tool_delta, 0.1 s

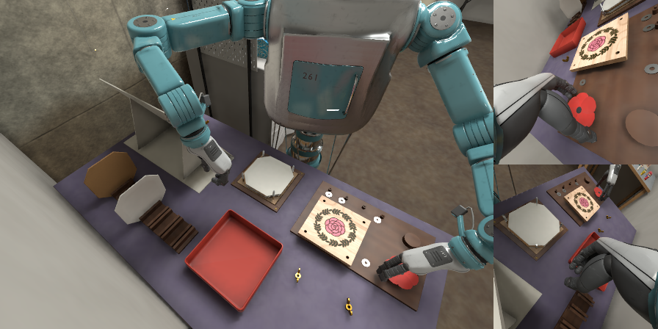R -110 502 391, -30 93 23, 77 38 -52, 18, tips 15 30 124, 21 63 126, 4 64 125. L 367 635 175, 0 100 0, 99 0 14, 89, tips 15 5 124, 21 -99 125, 4 -99 125. Base. Camera 656, -3 77 64, 100 3 0

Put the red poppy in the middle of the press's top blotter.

R465460501490499501501t500499500i500500500m500500500 L500500500500500500501t500501500i500500500m500500500 B500500500
